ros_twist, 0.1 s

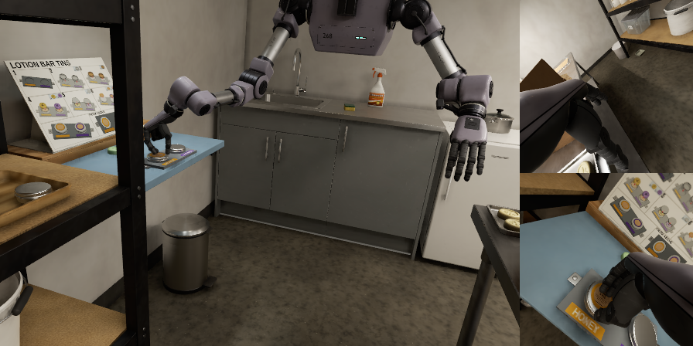R 572 -456 44, -2 8 -100, 25 -96 -8, 27, tips 12 15 125, 21 56 124, 5 57 124, -11 40 62, -27 38 56. L 473 425 138, 0 0 -100, -100 0 0, 96, tips 15 12 123, 26 -105 124, 5 -106 125, -16 -106 122, -40 -102 103. Base. Camera 1556 363 424, -86 -39 -33, -43 90 7

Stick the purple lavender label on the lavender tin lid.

right_twist: {linear: {x: 0.000, y: 0.000, z: 0.000}, angular: {x: 0.00, y: 0.00, z: 0.00}}
right_gripper: {position: 0.030}
right_thumb: {thumb_x: 0.000, thumb_y: 0.000, thumb_z: 0.000}
right_index: {index_x: 0.000, index_y: 0.000, index_z: 0.000}
right_middle: {middle_x: 0.000, middle_y: 0.000, middle_z: 0.000}
right_ring: {ring_x: 0.000, ring_y: 0.000, ring_z: 0.000}
right_little: {little_x: 0.000, little_y: 0.000, little_z: 0.000}
left_twist: {linear: {x: 0.000, y: 0.000, z: 0.000}, angular: {x: 0.00, y: 0.00, z: 0.00}}
left_gripper: {position: 0.096}
left_thumb: {thumb_x: 0.000, thumb_y: 0.000, thumb_z: 0.000}
left_index: {index_x: 0.000, index_y: 0.000, index_z: 0.000}
left_middle: {middle_x: 0.000, middle_y: 0.000, middle_z: 0.000}
left_ring: {ring_x: 0.000, ring_y: 0.000, ring_z: 0.000}
left_little: {little_x: 0.000, little_y: 0.000, little_z: 0.000}
cmd_vel: {linear: {x: 0.000, y: 0.000}, angular: {z: 0.00}}
